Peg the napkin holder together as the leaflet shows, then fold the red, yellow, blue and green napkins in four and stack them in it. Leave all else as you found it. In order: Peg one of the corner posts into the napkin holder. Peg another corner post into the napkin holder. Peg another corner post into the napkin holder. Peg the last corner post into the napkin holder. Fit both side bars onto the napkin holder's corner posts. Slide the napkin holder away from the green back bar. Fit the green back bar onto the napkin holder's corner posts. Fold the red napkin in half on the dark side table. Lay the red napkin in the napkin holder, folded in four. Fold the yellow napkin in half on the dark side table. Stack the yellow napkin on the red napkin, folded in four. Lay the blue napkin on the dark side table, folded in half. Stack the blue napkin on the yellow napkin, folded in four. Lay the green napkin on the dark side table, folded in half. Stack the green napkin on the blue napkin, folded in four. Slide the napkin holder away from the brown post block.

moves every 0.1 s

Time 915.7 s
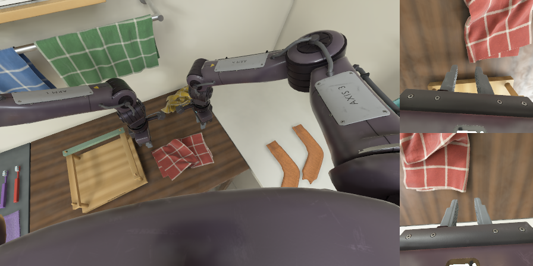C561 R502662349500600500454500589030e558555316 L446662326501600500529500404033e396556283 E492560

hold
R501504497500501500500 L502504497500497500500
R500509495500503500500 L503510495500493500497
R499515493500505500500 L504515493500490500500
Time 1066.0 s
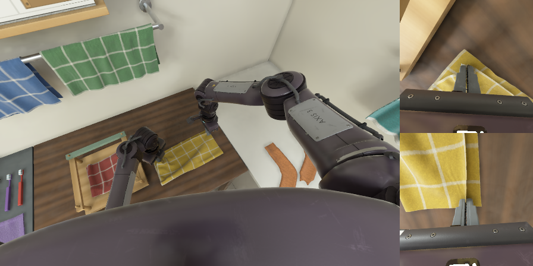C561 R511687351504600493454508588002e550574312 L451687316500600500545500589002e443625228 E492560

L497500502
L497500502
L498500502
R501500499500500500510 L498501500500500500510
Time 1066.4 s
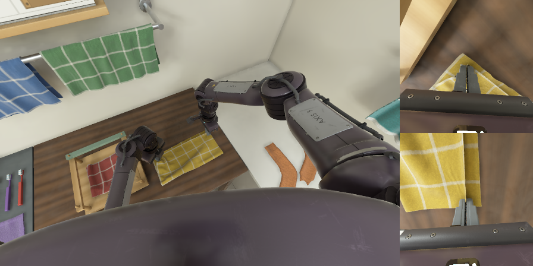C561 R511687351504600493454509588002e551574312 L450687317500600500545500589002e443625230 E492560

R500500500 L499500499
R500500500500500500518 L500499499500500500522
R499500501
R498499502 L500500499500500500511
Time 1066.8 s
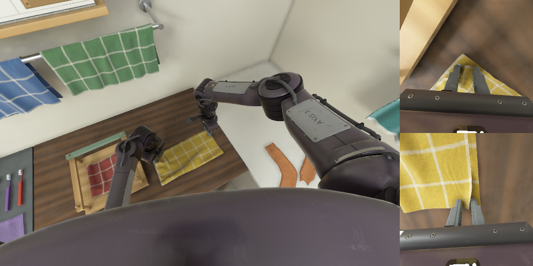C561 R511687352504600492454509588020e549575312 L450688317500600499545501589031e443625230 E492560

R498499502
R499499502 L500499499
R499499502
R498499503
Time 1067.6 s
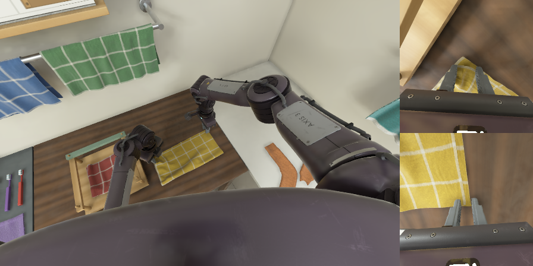C561 R508686356504600492454509588020e543576311 L448686317500600499545501589034e444625230 E492560

R501482499 L495484505
R503475494 L499475506
R504469489 L505468506
R505468485 L509467506e518497514
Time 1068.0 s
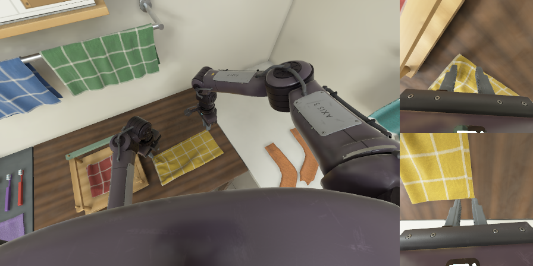C561 R509675353504600493454508588020e551569314 L449675320500600500545500589034e449625232 E492560

R503479489 L507479504e512498512
L502493501e503499506
Le499500503
hold
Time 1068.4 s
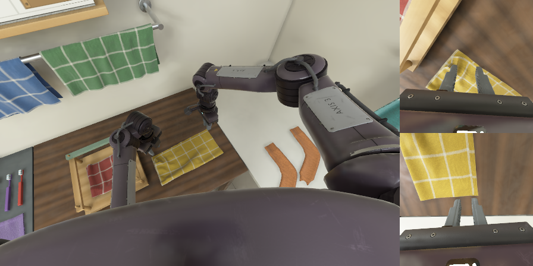C561 R510672352504600493454508588020e556565315 L450672321500600499545501589034e452625235 E492560

hold
hold
L502499499
L502498499
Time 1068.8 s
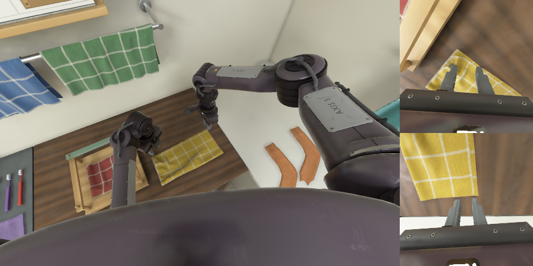C561 R509672352504600492454509588020e556566315 L450672321500600499545501589034e452625235 E492560

hold
hold
hold
hold
Le493501497
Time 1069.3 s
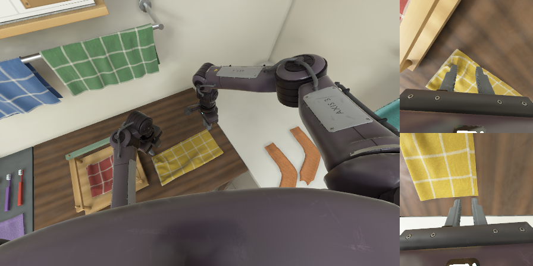C561 R510672352504600492454509588020e556566315 L450671321500600499545501589034e452625235 E492560

Le488501494
hold
Le490501497
hold
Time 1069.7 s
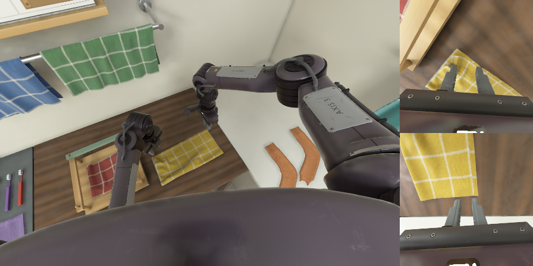C561 R510672352504600492454509588020e556566315 L450671321500600499545501589034e448625232 E492560

Le489501499
hold
Le489500502
hold
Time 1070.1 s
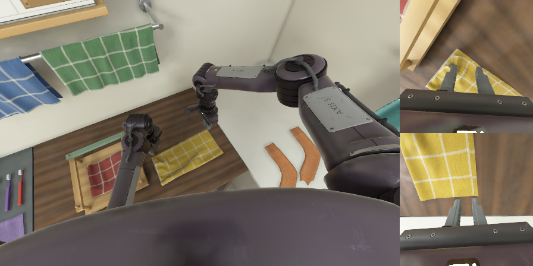C561 R510672352504600492454509588020e556566315 L450671321500600499545500589034e444625231 E492560

Le490499506
Le488499508
Le490498510
Le491498511
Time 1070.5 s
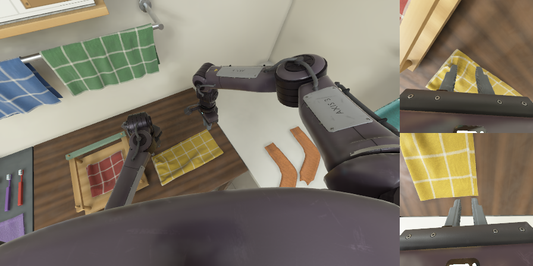C561 R510672352504600492454509588020e556566315 L450671321500600499545500589034e439625233 E492560

Le492498512
Le492498513
Le493497514
Le492496516
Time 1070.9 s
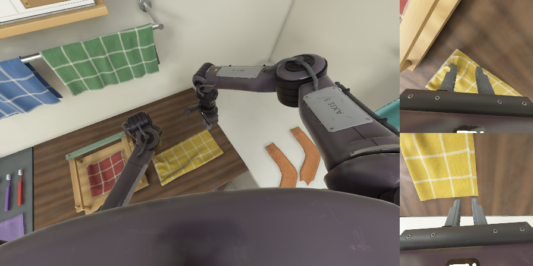C561 R510672352504600492454509588020e556566315 L450671321500600500545500589034e436624238 E492560

Le492495517
Le492494518
Le490494519
Le490493519
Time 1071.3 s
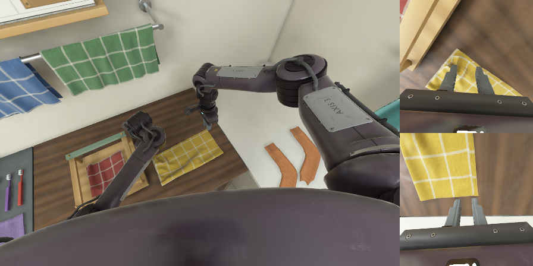C561 R510672352504600492454509588020e556566315 L450671321500600500545500589034e431622244 E492560

Le493494515
L500499499
hold
hold
hold
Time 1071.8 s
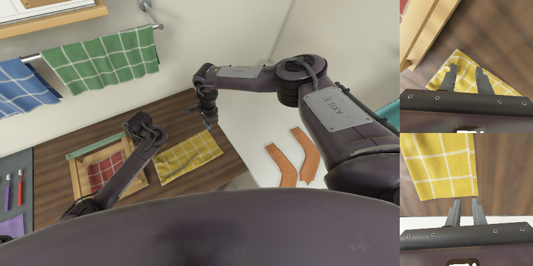C561 R510672352504600492454509588020e556566315 L450672321500600499545501589034e428620248 E492560

L499499500501501501500
L498498502501502502500
L498496504500504504500
L497494506501506506500
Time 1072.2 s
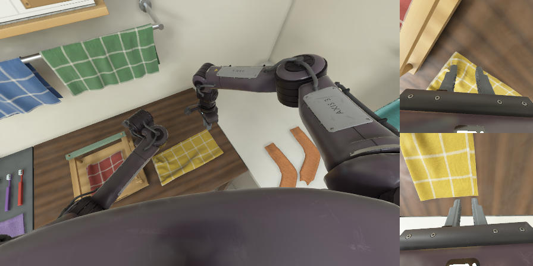C561 R510672352504600492454509588020e556566315 L449671323495600500549502587034e427620249 E492560

L496493508501508507500e499498505
L495492511502510508500e499498504
L495491513503512509500e497497506
L495489515503513511500e495496508
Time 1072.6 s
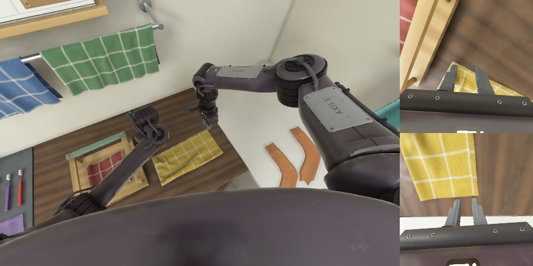C561 R510672352504600492454509588020e556566315 L447667328483598505562507578034e425619251 E492560

L497487518503515512500e494495508
L499487520504517513500e494495508
L501487521505518514500e493494509
L504487521506519514500e492493509
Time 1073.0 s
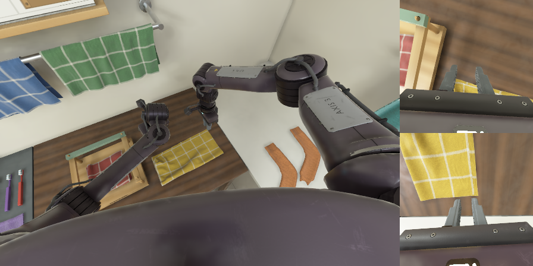C561 R510672352504600492454509588020e556566315 L447662338465592517578518560034e421616254 E492560

L507487521506521513500e491493509
L510489519505522513500e491492509
L513491517505523513500e491491508
L516494514504524512500e490491508
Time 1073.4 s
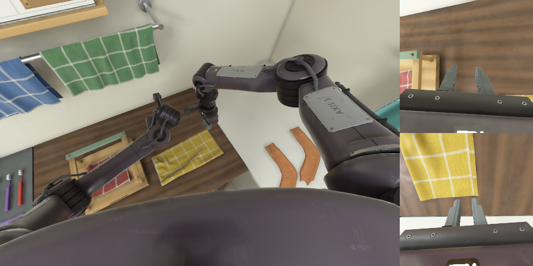C561 R510672352504600492454509588020e556566315 L451658346457582538589532533034e416612258 E492560

L518498509503524511500e490491507
L519501506502525510500e489490507
L521502508502528508500e488488508
L524501511502531505500e487485510
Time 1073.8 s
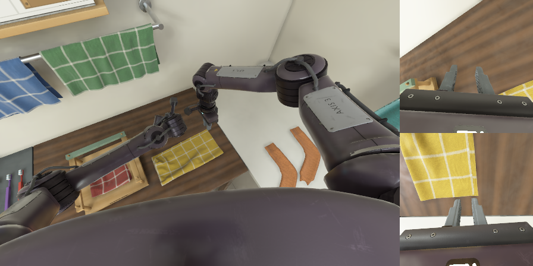C561 R510672352504600492454509588020e556566315 L460659350465574557590544497034e410606263 E492560

L527502510501533502500e486482511
L526505502497533500500e485481510
L520510490492531500500e485481509
L512514479489528500500e486481508
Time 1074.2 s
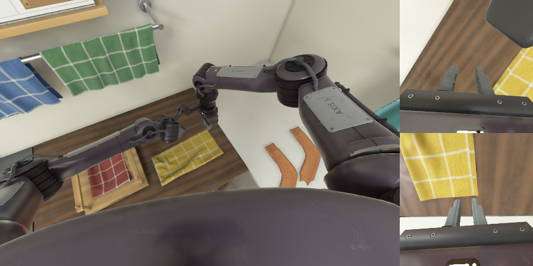C561 R510672352504600492454509588020e556566315 L469661351490577563580544459034e403598267 E492560

L504517471486524500500e487481507
L496516466483520501500e489481507
L488515462481517502500e490482506
L481513460480514503500e491483505
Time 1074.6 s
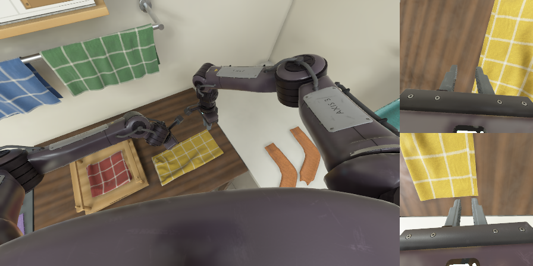C561 R510672352504600492454509588020e556566315 L468669336506590543560531427034e397589269 E492560

L478509460481510503500e492484505
L476505461482507504500e493486504
L476502464483505504500e495488503
L478500469485504504500e496489503
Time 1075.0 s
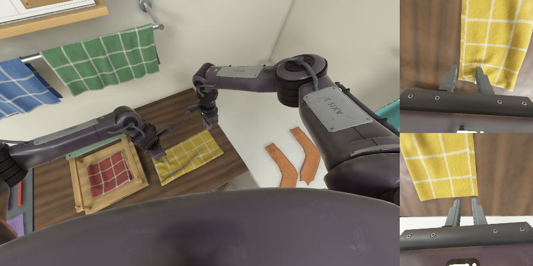C561 R510672352504600492454509588020e556566315 L457672320505598517550512414034e393583270 E492560

L481499474488503504500e497492503
L484497480490501503500e498494503
L489497486493500502500e500495503
L494498491496500501500
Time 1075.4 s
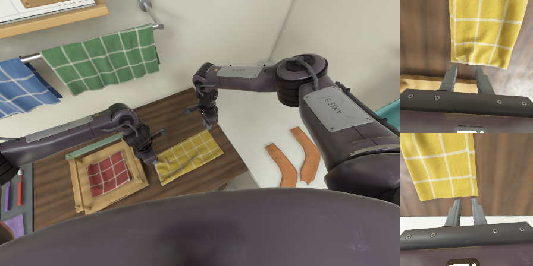C561 R510672352504600492454509588020e556566315 L450671310500600501547501412034e391579270 E492560

hold
L501499498
hold
hold
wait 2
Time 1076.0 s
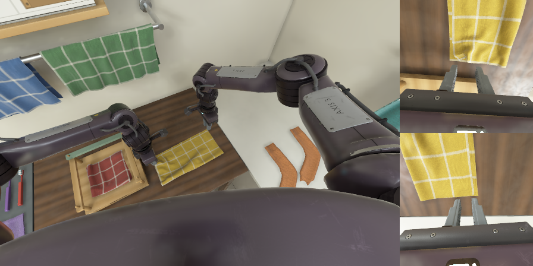C561 R510672352504600492454509588020e556566315 L449671310500600500547500412034e391579270 E492560

R501498495500504500500 L500500499
R500497491500508500505 L500502499500500500497
R500497488501512500500 L500503499
R499496485501516500507e508500500 L500504498
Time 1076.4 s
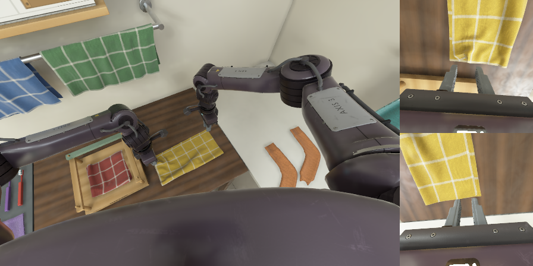C561 R509671349503600493464508593020e559566314 L449672310500600500547500412034e391579270 E492560

R500496484501518499500 L499505498
R499495484501518499504 L498505498
R499496484501517500500 L498505498
R499496484501517500500 L499505498500500500496
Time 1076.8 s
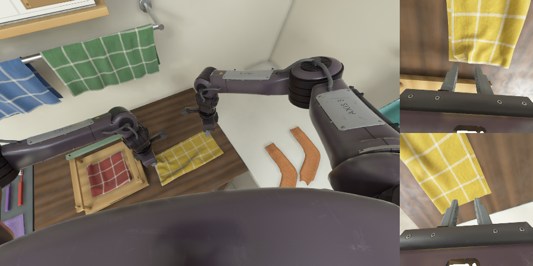C561 R509670343503600493487507599030e564567314 L448674309500600500547500412031e391580269 E492560

R500496484501517500500 L500505498
R499496484501517500505 L500505499
R499496484501517500500 L499505499
R499496484501517500503 L499505498500500501497
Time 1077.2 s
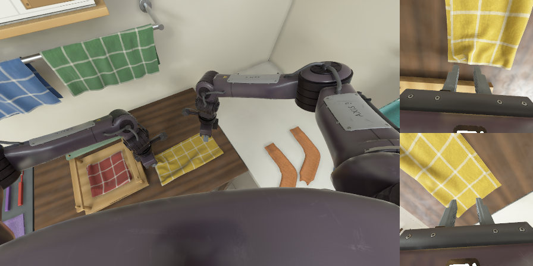C561 R508668336501600495513505599035e569568313 L448677309500600500547500412027e391581269 E492560

R499496484501518500500 L499505498
R499497484500518500500 L500504499
R498498484500517500500 L500505499
R497500483501517499500e501504499 L500506499
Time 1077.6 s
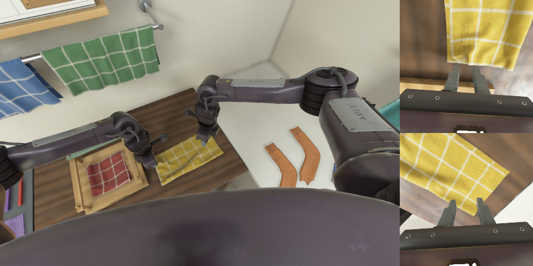C561 R507667330500600496539504592038e573571311 L447679309500600500547500412024e392582269 E492560

R496502481501517499500e500505499 L499506499
R495504481501517500500e499508498 L500506499
R495505481501517500500 L500506499
R495505481501517500500 L501506499
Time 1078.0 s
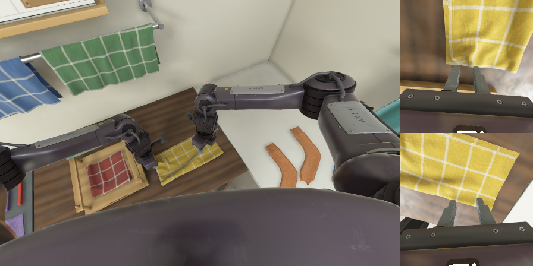C561 R505668322500600497562502578038e573574311 L447682309500600500547500412024e392583269 E492560

R496505482501517500500 L500506499
R496506485501517500500 L500507499
R496506487501516500500 L501508499
R496505488501515500500 L501509499
